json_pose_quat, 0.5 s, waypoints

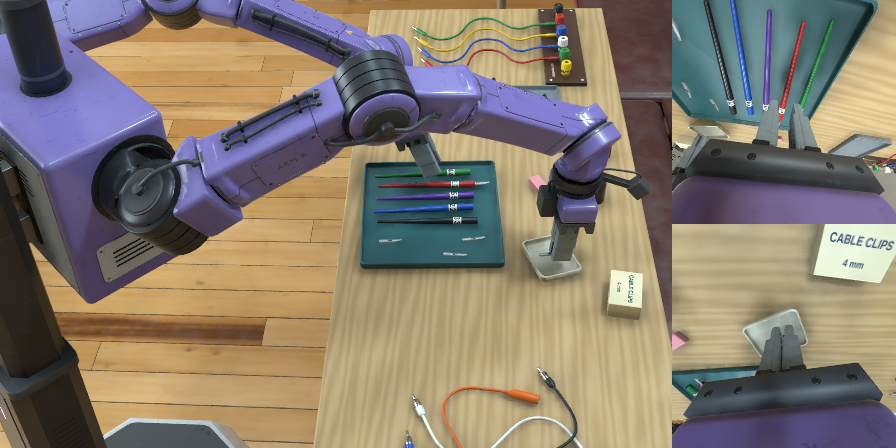R 571 -472 34, -5 4 -100, -60 -80 0, 6. L 557 -207 54, 25 -25 -94, 69 72 0, 19. Camera -335 -1138 1074, 45 60 -66, 77 -64 -6
{"right": {"position": [0.571, -0.472, 0.034], "rotation": [0.012, -0.948, 0.318, 0.033], "gripper": 0.006}, "left": {"position": [0.557, -0.207, 0.054], "rotation": [0.165, 0.367, 0.913, -0.068], "gripper": 0.019}}

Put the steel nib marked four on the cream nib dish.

{"right": {"position": [0.572, -0.471, 0.018], "gripper": 0.000}, "left": {"position": [0.557, -0.206, 0.053]}}
